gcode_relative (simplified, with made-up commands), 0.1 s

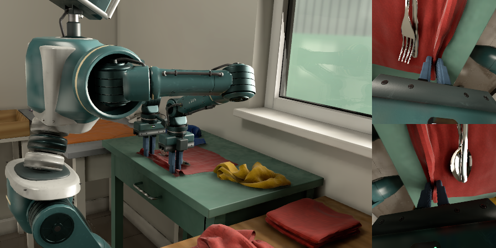R 335 -73 833, 0 1 -100, 100 0 0, 13. L 341 118 833, 0 0 -100, -100 -1 0, 13. Base. Camera -340 -1106 1291, 55 80 -24, 83 -56 4

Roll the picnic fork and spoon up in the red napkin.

T1 G91 G1 X1.6 Y0.0 Z0.0 A0.0 B0.0 C0.0 S9.1
T2 G91 G1 X1.1 Y0.1 Z0.0 A-0.3 B0.1 C-0.3 S8.9
